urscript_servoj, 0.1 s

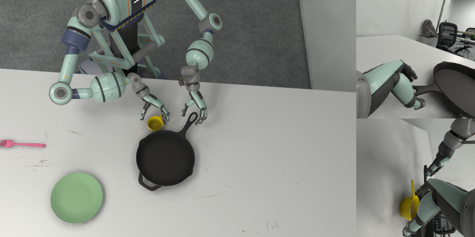R joints 54 59 -76 131 14 -71 22, 508 -233 47, 44 -47 -77, 73 69 -1, 93, tips 15 -9 124, 21 98 127, 4 102 125, -12 103 122. L joints 60 12 -71 89 -158 63 -78, 627 -111 74, 15 -61 -78, -97 -25 0, 58, tips 15 -11 124, 21 -83 126, 4 -84 125, -12 -84 122. Torso joints 308. Camera 1009 -766 1685, -24 34 -91, 69 72 9
servoj([0.9382, 1.0268, -1.3288, 2.2826, 0.2446, -1.2421, 0.3919]) # right
rq_move(7) # right
set_thumb([0.015, -0.009, 0.124]) # right
set_index([0.021, 0.098, 0.127]) # right
set_middle([0.004, 0.102, 0.125]) # right
set_ring([-0.012, 0.103, 0.122]) # right
servoj([1.0463, 0.2160, -1.2346, 1.5509, -2.7493, 1.1010, -1.3537]) # left
rq_move(101) # left
set_thumb([0.015, -0.011, 0.124]) # left
set_index([0.021, -0.083, 0.126]) # left
set_middle([0.004, -0.084, 0.125]) # left
set_ring([-0.012, -0.084, 0.122]) # left
set_torso([0.308])

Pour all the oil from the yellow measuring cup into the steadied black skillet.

servoj([0.9139, 1.0274, -1.3420, 2.2473, 0.2102, -1.2001, 0.4024]) # right
rq_move(9) # right
set_thumb([0.015, -0.005, 0.125]) # right
set_index([0.021, 0.103, 0.125]) # right
set_middle([0.004, 0.100, 0.125]) # right
set_ring([-0.012, 0.102, 0.122]) # right
servoj([1.0809, 0.2059, -1.3122, 1.5091, -2.7488, 1.0540, -1.2889]) # left
rq_move(106) # left
set_thumb([0.015, -0.013, 0.124]) # left
set_index([0.021, -0.082, 0.126]) # left
set_middle([0.004, -0.082, 0.125]) # left
set_ring([-0.012, -0.082, 0.122]) # left
